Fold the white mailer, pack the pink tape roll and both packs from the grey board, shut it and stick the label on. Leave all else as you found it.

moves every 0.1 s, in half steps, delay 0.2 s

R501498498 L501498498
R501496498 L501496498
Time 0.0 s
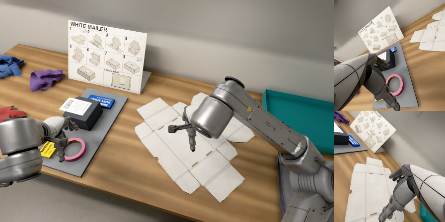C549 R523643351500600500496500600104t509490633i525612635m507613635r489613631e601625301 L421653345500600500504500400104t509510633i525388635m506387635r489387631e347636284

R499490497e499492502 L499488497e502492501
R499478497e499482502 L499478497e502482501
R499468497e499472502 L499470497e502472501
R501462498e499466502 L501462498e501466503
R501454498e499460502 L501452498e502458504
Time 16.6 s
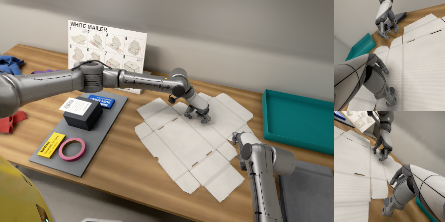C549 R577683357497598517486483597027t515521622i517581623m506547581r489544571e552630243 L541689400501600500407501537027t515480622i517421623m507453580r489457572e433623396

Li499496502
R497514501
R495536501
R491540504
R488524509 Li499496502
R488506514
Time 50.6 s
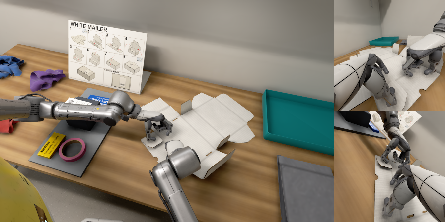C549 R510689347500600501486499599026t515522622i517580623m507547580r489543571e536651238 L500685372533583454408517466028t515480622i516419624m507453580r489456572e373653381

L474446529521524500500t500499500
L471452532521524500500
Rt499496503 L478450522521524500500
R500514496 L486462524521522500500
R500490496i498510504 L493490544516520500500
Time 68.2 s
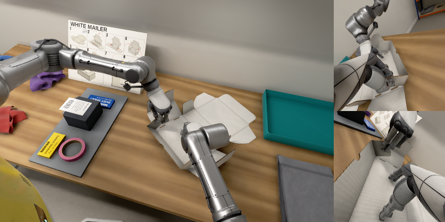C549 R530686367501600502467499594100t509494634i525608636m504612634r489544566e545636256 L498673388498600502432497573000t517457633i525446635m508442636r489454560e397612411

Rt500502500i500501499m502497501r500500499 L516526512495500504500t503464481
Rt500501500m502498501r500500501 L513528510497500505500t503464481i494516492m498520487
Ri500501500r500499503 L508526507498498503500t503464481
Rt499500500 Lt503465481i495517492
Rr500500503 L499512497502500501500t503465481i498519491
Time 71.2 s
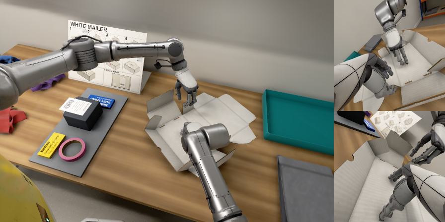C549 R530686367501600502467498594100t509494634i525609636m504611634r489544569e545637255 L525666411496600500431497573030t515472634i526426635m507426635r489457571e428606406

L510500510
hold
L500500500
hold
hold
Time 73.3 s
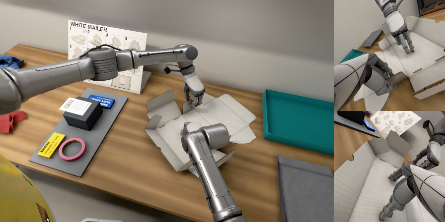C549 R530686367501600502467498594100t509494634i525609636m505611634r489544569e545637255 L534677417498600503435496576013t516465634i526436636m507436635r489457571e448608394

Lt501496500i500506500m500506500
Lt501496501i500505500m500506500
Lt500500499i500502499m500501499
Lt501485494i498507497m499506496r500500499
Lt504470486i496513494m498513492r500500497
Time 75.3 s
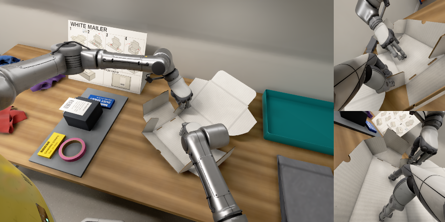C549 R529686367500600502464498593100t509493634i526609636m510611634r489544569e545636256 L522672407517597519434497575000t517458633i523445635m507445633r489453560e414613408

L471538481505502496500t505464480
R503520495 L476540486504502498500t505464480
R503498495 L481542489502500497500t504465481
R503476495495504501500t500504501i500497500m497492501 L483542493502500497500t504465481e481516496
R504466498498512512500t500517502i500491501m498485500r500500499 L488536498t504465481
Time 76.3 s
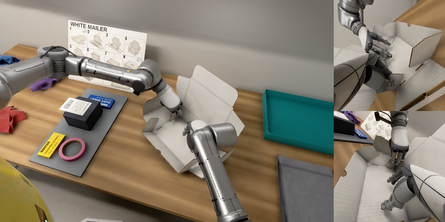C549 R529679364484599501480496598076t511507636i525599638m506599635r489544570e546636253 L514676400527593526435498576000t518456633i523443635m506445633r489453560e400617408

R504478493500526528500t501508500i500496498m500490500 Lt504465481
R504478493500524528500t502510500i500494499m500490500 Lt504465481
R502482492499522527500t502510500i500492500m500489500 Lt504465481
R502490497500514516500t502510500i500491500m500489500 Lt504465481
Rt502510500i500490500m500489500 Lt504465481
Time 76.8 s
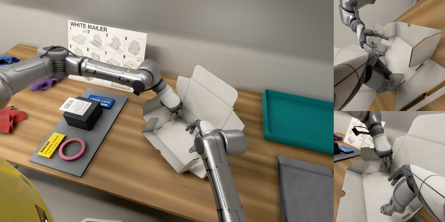C549 R529672363460591508505494600069t512508634i525598635m506589635r489544571e545640247 L514676400527593526435498576000t518456633i523443635m506445633r489453560e400617408

Rt502510500i500490500m500495500 Lt504465481
Rt502509500i500489500m500495500 L499500502500500500500t504465481
Rt501508500i500489500m500496500 Lt504465481
Rt500503500i500495500 L500506500t504465481
Rt500503500i500495500 Lt504465481
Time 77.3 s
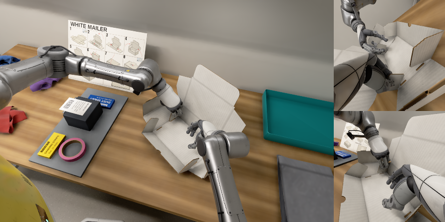C549 R529672363456589510509494599039t514523634i525581636m506576635r489544571e545641245 L514675400527593526435498576000t518456633i523443635m506445634r489453560e400617409

Rt501510498i500495499m500495498r500500499 Lt504465481
Rt502525493i499487497m500488496r500500497 L498508499t504465481
Rt500499500i500499500m501501500r500499500 L498508499499498502500t504465481
L490512501495490509500t504465481
Rr500500502 L480516503491482516500t504465481
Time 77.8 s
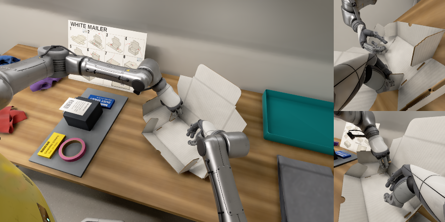C549 R529672363456589510509494599009t517542631i525568634m506566633r489544569e545641245 L514675400527593526435498576000t518456633i523443635m506445634r489453560e400617409

Rt499495501m500503501 L478520499494486510500t504465482m499517490
R499498497499502502500 L477524492501494503500t504465481
R499490495500510512500 L479528488504498498500t504465481m499516491
R496480491501518523500 L484528488505500496500t504465481
R495478488499522530500 L486524492t504465481
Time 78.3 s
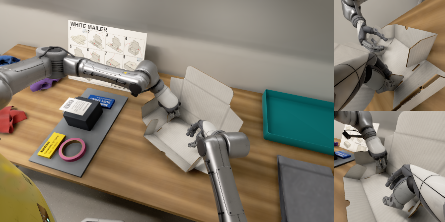C549 R529671362455589510511494599030t515528634i525573635m507574635r489543571e545641245 L510677399521594526429497570000t517457633i523443635m506445633r489453560e398618408

R498480487499522530500 L491518495t504465481
R502482485499522530500 Lt505464481
R505486482498522529500 Lt505465481
R510492478498522529500 Lt505465481i497519491
R514494476499524530500 Lt505465481
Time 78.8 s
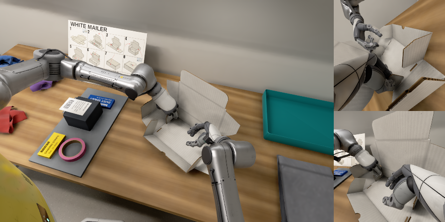C549 R528665359436574521532501595030t515528634i525573635m507574635r489543571e542645239 L509678398524593528429497570000t517457633i523444635m506446633r489453560e395620408

R517496475499524530500 Lt505465481
R517498475499522530500 Lt505464481m499515492
R514498476500520528500 Lt505464481
R512498479500520525500 Lt505464481
R509498484499514518500 Lt505464481
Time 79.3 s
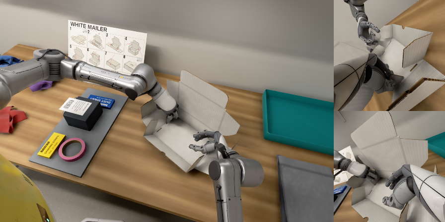C549 R532663354424555536550513586030t515528634i525573635m507574635r489543571e537651230 L509678398524593528429497570000t517457633i527444635m506446633r489453560e395620408

R504500493500506509500 Lt505464481i493520491
R501500498 Lt506464480i493520490
Lt506464481
Lt506464481
Lt506464480
Lt506464480
Lt506464480
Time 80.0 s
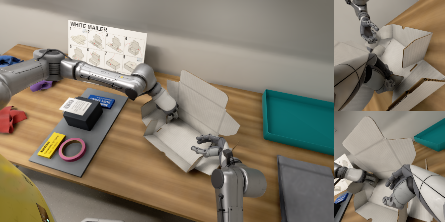C549 R534663351422546542555519581030t515528634i525573635m507574635r489543571e534653225 L509678398524593528429497570000t517458633i525444635m506446633r489453560e395620408

Lt506464480
Lt506464480
Lt506464480
Lt506464480
Lt507464480
hold
R508500509499496502500
R530500524501484503500
R538500526505480507500 L494518499
R533508512510492515500
R519516499511502520500 Lt505464481
R511518497510504522500 Lt505464481
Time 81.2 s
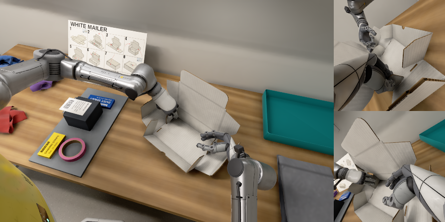C549 R540663355416541535546520587030t515528634i525573635m507574635r489543571e539649232 L509678398524593528429497570000t517458633i525444635m506446633r489453560e395620408

R504514505506504517500 Lt505464481
R497512510500502509500 Lt505464481
R490510510 Lt505464481
R488508509496500502500 Lt505464481
R492506507 Lt505464481
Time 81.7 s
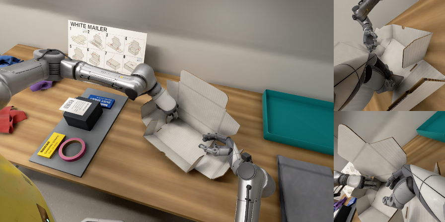C549 R541667356412527539545522587030t515528634i525573635m507574635r489543571e536652234 L509678398524593528429497570000t517458633i525444635m506446633r489453560e395620408

R495508504499500502500 Lt505464481
R497510501496500502500 Lt505464481
R497510501495500504500m499500500 Lt505464481
R499510502495500504500 Lt505464481
Lt505464481
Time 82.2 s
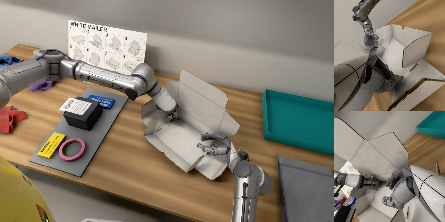C549 R540668357412527539545524586029t515528634i525573635m508573635r489543571e535652235 L509678398524593528429497570000t517458633i525444635m506446633r489453560e395620408

R498510499m498502500 Lt505464481
Lt505464481
Rm497503501 Lt505464481
Lt502479491i497511495m500509495
Lt500498500i500501500m500501500
Lt500501500i500499500m499500500
Rm497503500r499500500 Lm500499500
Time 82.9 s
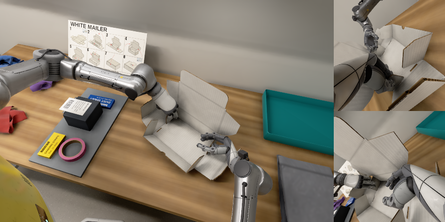C549 R540668358412528539546524586029t515528634i525573635m508573635r489543571e536652236 L509678398524593528429497570000t517458633i525444635m506446633r489453560e395620408

Lt500500499i500499499m500499499
Rm496503500 Li500499500
Lt500503500i500495500m499496500
Lt499508500i500490500m500490501r500502505
Lt499507501m500489502r500503507
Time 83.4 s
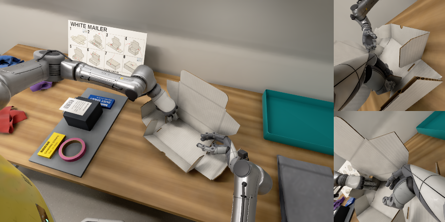C549 R540668358412528539546524586029t515528634i525573635m507573635r489543571e536652236 L509680398522594527429497570002t517460633i526442635m506443633r489453560e395621407

Rr501500500 Lt499503501i500495500m501494502r500503507
R499512497 L499484497t500501501i500497500m501497501r500501506
L495450493499498502500t499504500i500495500m501495500
L486432485495496504500t499505500i500494500m500494500
L471438474493494508500i500496500r500500501
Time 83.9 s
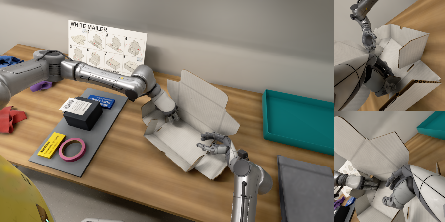C549 R540668358412529539546524586030t515528634i525573635m507574635r489543571e536652236 L508679398522594527429497570019t516467634i525432635m506432635r489457569e395620407

L457452462489492512500
L446468449483490513500
L443476447482490515500
Rm498502500r499500500 L445480448482490515500
L454486455485492514500
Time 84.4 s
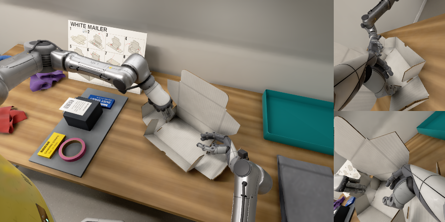C549 R540668358412529539546524586030t515528634i525573635m506574635r490543571e536652236 L499665389513597520424497565029t515472634i525426635m507426635r489456571e389613410

L472492472491494508500
L487496486495498504500
hold
L500500500499500502500
Rr501500500
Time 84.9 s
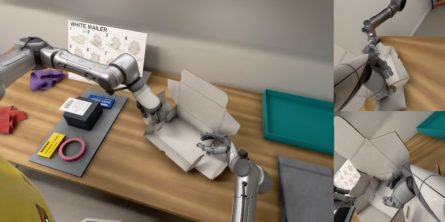C549 R540668358412529539546524586030t515528634i525573635m507575635r489543571e536652236 L488662379504599511421496561029t515472634i525426635m507426635r489456571e383610411

Rm497501501 L501500498
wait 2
Rm498500500 L499500497
L500500496
Rm498499499
hold
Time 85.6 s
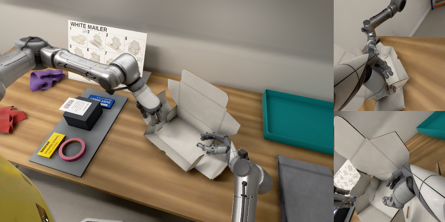C549 R540668358412529539546524586030t515528634i525573635m507575636r490543571e536652236 L488662379503599510421496561029t515472634i525426635m507426635r489456571e383610411

Rr499500500
L500500500
R497514498496502507500 L501518505
R497516498496504507500 L505538512501502498500
R497516498 L506544510501504498500
R497516498m497501501 L502540504
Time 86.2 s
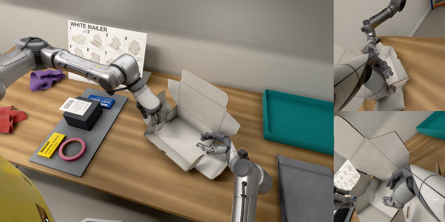C549 R540668358413529539546524586030t515528634i525573635m507573635r489543571e536652236 L488664379503599510421496561029t515472634i525426635m507426635r489456571e383611411

L500524500
Rr501500500 L500508500
hold
Lt501497500i500501500m500501500
Rm496501500 Lt501494500i500504500m500505500
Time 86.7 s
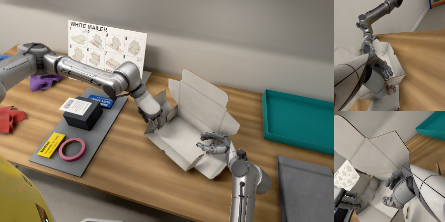C549 R540669359413529540547523585030t515528634i525573635m507574636r489543571e535652235 L489672381504599510422497562029t515472634i525426635m507426635r489456571e383615409

Lt501494500i500504500
Lt501495500i500505500m500505500
Rm497501499 Lt501496500i500505500m500505500
Rr499501501 Lt501496500i500505500m500505500
Lt501496500i500505500m500505500
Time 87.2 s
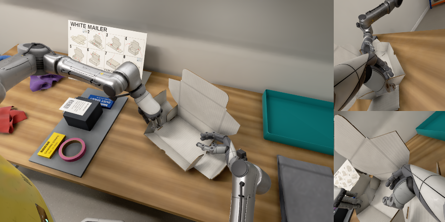C549 R540668359413529540547523585030t515528634i525573635m507573636r490543571e535652236 L489672381504599510422497562017t516465634i526432635m506432635r489456571e383615409

Lt501496500i500505500m500505500
Lt501496500i500505500m500505500
Rm496502501 Lt501496500i500505500m500505500
Lt501496500i500505500m500505500
Lt500499500i500502500m500501500
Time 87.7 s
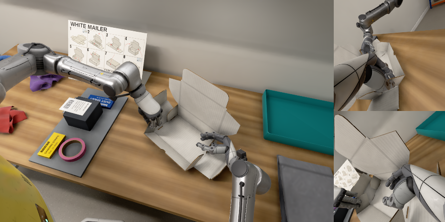C549 R540668359413529540547523585030t515528634i525573635m507573635r489544572e535652235 L489672381504599510422497562003t517459634i526440636m506440636r489456571e383615409

Lt501486494i498506497m500506496r500500499
Rr500499500 Lt503471486i497512494m499513492r500500497
L502500501t505461479i496517491m498518489
L516504509496500502500t505463480r500500497
L532510516492500507500t505463480i496517492m498518489r500500497
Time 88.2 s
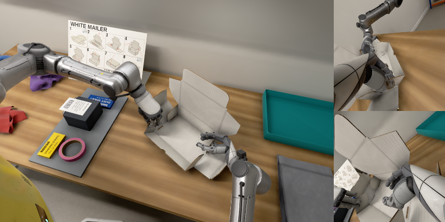C549 R540668359413529540547523585030t515528634i525573635m507574635r489543572e535652235 L489672381504599510422497562000t517456634i525443635m507442635r489456569e383615409

Rm497500500 L536514523491500508500t505464480r500500497
L530518524491498508500t505464480i494514493m497519489r500499497
Rr501500499 L525524526492498507500t505463480i492513494r500499497
L523526525492500507500t505463480m498520488r500499497
L520526518493500508500t505464480i496515493r500499497
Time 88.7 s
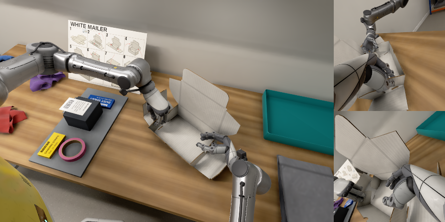C549 R540668359413529540547523585030t515528634i525573635m507574635r489543572e535652236 L496673386498600503422497562000t518456633i526444634m507441636r489456564e392615410

Rr500501500 L517522514494498506500t505464480
L512520511495498504500t505464480i497516492r500499499
L509516508t504464481i500517492r500499499
Rr499500501 L507512504t504464480
Lt504464481i498516493
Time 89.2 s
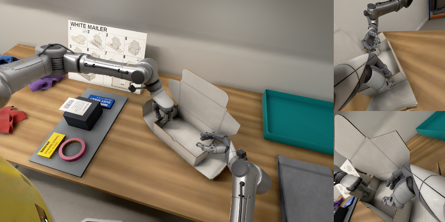C549 R540668359413529540547523585030t515528634i525573635m506574635r490544571e535652236 L500677390493600496422497562000t518456633i523444634m508442635r489454561e399616409

Lt504464480i497515493
Lt504464480m497521487
Lt504464480i494514493
Lt504464481i497515493
Rm498500500 Lt504464480
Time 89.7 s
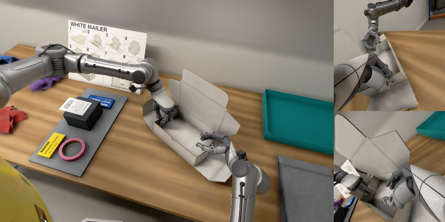C549 R540668358413529540547523585030t515528634i525573635m507574635r489543571e535652236 L500677390493600496422497562000t518456633i524444634m507442635r489454560e400616409

R498516496498500508500 Lt504464480
R498520496507502504500 Lt504464480
R498524496514504499500 Lt504464481
R498526496518504497500 Lt503464481
R499526497516502496500 Lt503464481
R500526500514500499500 Lt503464481
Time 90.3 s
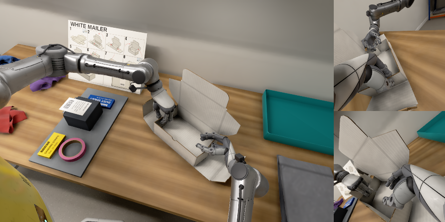C549 R540670358415529543549515586030t515528634i525573635m507574635r489543571e533655235 L500677390493600496422497562000t518456633i522444634m507442635r489454560e400616409

R502526501512500500500 Lt503464481
R503524499508500502500m497499499 Lt503464481
R504522500505500503500 Lt503464481
R504522500502500504500m497500500 Lt502465481
R505524499502500504500r501501501 Lt501474488i500511495m498515491
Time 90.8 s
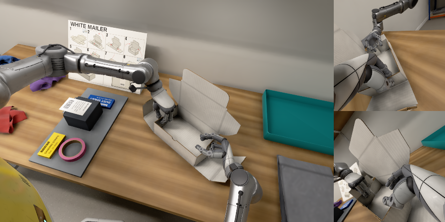C549 R540672359417529548550497587029t515528634i525573635m507573635r489543571e528659235 L500677390493600496422497562000t518456633i522444634m507442635r489454560e400616409

R505524499504500505500 Lt500492498i500503499m499505498
R505524499504500505500m498501500r500500501 L502502504t500501500i499500500m502500500
Rt500498500r500500501 L501472507i499499500m504499500
L497436510501500498500m501500500
Rt499497501m498501501 L491418516501500494500i500501499m501500499e478454518
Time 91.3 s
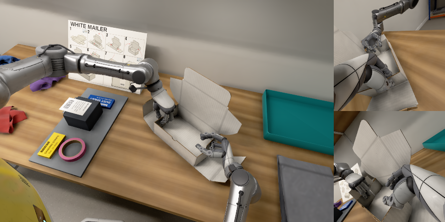C549 R540672360418529550550493586028t515529634i525573635m506573635r490544571e527659236 L500677390493600496422497562000t517458634i522443635m505441636r489454560e400616409

L482422524500500491500t500502500i499501499m501500499e468454516
Rr499500500 L478428531500502488500t499506500i500495499m500495499r500501502
Rt500501500 L478442531500502488500t498511500i502488500m500491500r500501506
L485464522499502493500t498511501i503488501m500491500r500501507
Rm497498499 L493482508499502497500i503494501r500501506
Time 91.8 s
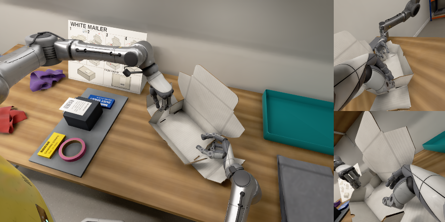C549 R541673360419530550549490586032t514526635i525573635m507576636r490544572e526660236 L497658395500600497422502563005t517460634i522439635m507437635r489454560e393606413

Rm497497499 L499492502498500499500r500501505
Li501500500r500501504
Rm497497499 L503500499500500500500
Rr500500499
L501500498
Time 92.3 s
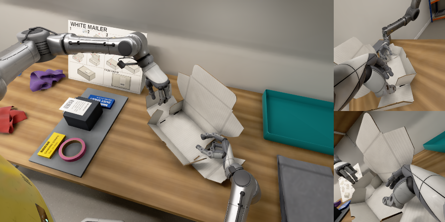C549 R540673360419530550549490586031t515527635i525573635m507575635r489544572e526660236 L495653399504600496423505563026t515471635i525429635m507428635r489456570e389603413

Rm496497500 Lt500499500
R499512495489500512500 L499504495502502501500t500501500i500498500m500498500
R498506496480500519500r500499500 L498508487504504500500
R498502499474500522500 L498510483507506499500
R499500497471498523500 L497510482508506502500
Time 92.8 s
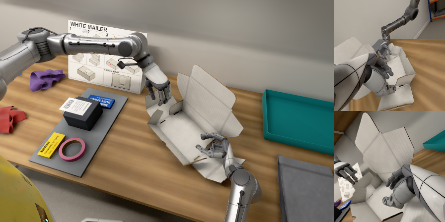C549 R540672360418530549549493587030t515527635i525573635m507574635r489544571e527659236 L495654398504600497423505564027t515471635i526427635m507427635r489456571e389604413

R499500497471498523500m497498500 L495510481508508502500
R501500498472500521500 L495510481508508502500
R498502499475500520500r500501501 L497510482506506501500
R499504497478498518500 L498510483506506501500
R500506496485498514500 L496508486504504500500
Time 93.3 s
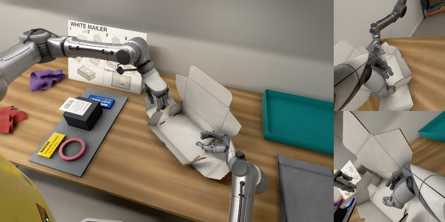C549 R540669360413529541547519586029t515527635i525573635m506572635r489543571e534654237 L494657394502600504428499569029t515472635i526427635m507427635r489456571e389604413

R500508496490500510500m498500500 L498502492503502499500
L500500496
Rm498501500
hold
Rm498501500
Rm498502500r500500499
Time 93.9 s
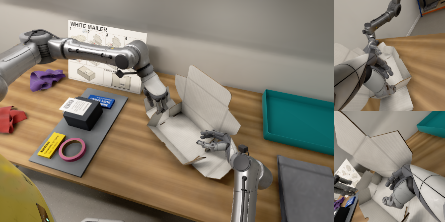C549 R540668361412528537545527585029t515527635i525573635m506572635r489544572e537651239 L493658392503600507430497571029t515472635i526427635m507427635r489456571e390605413

R499512495495500509500 L499518497
R501514494492502509500 L498546499
R501514494492502509500m498501501 L498562499
Rm498502501 L499558497
L501540498
L500516500
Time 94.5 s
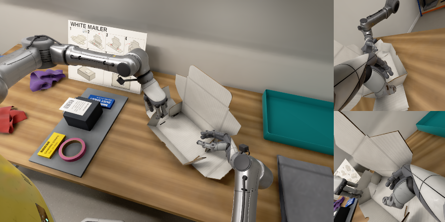C549 R540668360411528537545529585030t515527635i525573635m507573636r489544571e537650239 L493668392503600507430497571029t515472635i526427635m507427635r489456571e389609412

Rr499500501
Rm497502500 Lt500498500m500501500
Lt501494500i500504500m500504500
R500514496 Lt501493500i500505500m500505500
Lt501494500i500505500m500506500
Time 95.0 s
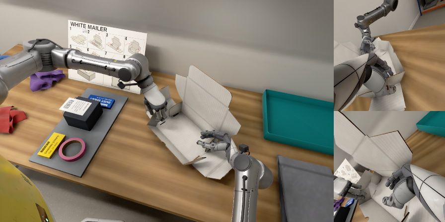C549 R540668360411528537545529585030t515527635i525573635m507574636r489543571e537650239 L493672392503600507430497571028t515471635i526427635m507427635r489456571e389612411

Lt501495500i500505500m500506500
Rr501500500 Lt501495500i500505500m500506500
Lt501495500i500505500m500506500
Lt501495500i500505500m500506500
Lt501495500i500505500m500506500
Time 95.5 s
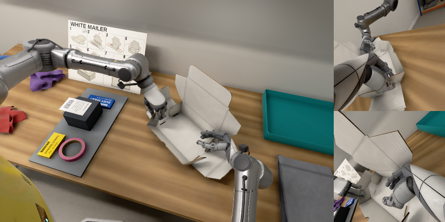C549 R540668360411528537545529585030t515527635i525573635m507574636r489543571e537650239 L493672392503600507430497571009t517461635i526435635m507437636r489456571e389612411

Rm496501499 Lt501495500i500505500m500506500
Lt500500499i500506500m500501500
Lt501490496i499504498m499505497
Rm497503501 Lt503474489i497510495m498512493r500500497
Lt505461481i496516492m498518490
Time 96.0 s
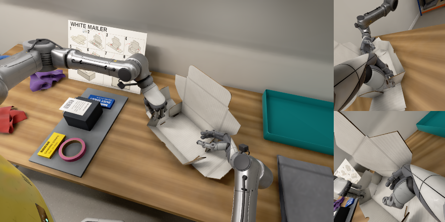C549 R540668361411528537545529585029t515527635i525573635m507572634r490543571e537650239 L493672392503600507430497571001t517459635i526441636m507442636r489456571e389612411

Rr499501500 Lt505460478i496518491m498519489r500500497
L506502497t505461478r500500497
L515508495499500502500t505461478r500500497
Rr500500501 L522512501497500505500t505461479r500500497
L528512511493500508500t505461478r500499497
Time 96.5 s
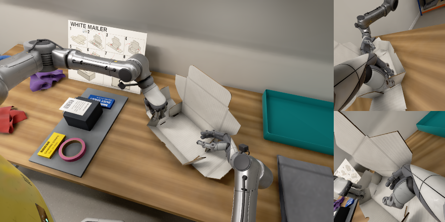C549 R540668360411528537545529585030t515527635i525573635m507573635r489544571e537650239 L494672391503600507430497571000t517456634i529443635m508443635r489456567e390612411

L530518517492500509500t505461478i492515493m497520488r500499497
L528522520492500509500t506461478m496521487r500499497
L524522518493500508500t506461479
L520522514494500506500t505462478r500499498
L516520509497500505500t505462478m497522486
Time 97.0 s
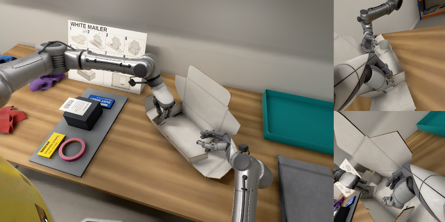C549 R540668361411528537544529585030t515527635i525573635m507574635r489544572e537650239 L500675395496600500430497571000t518455634i524443634m507442636r489455562e400614410

L512516507498500503500t505462479r500499499
L507512504t505462479
Lt505462479
Rm497502501 L503506499t505462479
Lt505462479
